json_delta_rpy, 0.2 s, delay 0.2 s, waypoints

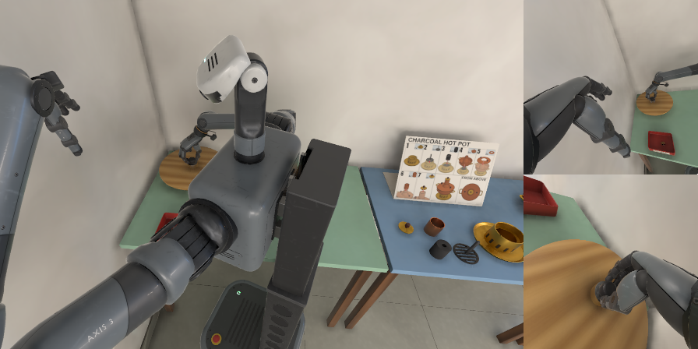R 519 -377 850, 0 -1 -100, 70 71 -1, 27, tips 17 25 124, 26 69 125, 6 68 124, -13 40 66. L 361 150 1381, 0 -33 -94, -77 61 -21, 96, tips 17 13 122, 29 -106 123, 6 -107 125, -18 -107 121. Base. Camera -134 415 1678, 25 -69 -68, -92 -39 5

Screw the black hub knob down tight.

{"right": {"position": {"x": 0.3, "y": 0.7, "z": -0.2}, "rotation": {"roll": -0.3, "pitch": 0.4, "yaw": -13.5}, "grip": 0.09, "thumb": {"thumb_x": 4.9, "thumb_y": 39.1, "thumb_z": -17.0}, "index": {"index_x": -2.0, "index_y": -19.9, "index_z": -6.8}, "middle": {"middle_x": 0.0, "middle_y": -16.8, "middle_z": -7.8}, "ring": {"ring_x": -0.1, "ring_y": 0.0, "ring_z": -5.2}}, "left": {"position": {"x": 0.1, "y": 0.8, "z": -0.3}, "thumb": {"thumb_x": -0.1, "thumb_y": 0.0, "thumb_z": 0.0}}}
